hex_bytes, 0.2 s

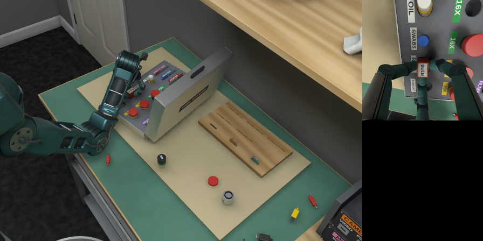R -175 971 1009, 1 99 13, 32 12 -94, 22, tips 0 -19 152, 18 10 152, -16 9 152. Base. Camera 1900, 1 75 67, 100 -1 0

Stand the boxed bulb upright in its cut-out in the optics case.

800800800800800800D4780078482989486B846762850844800800800
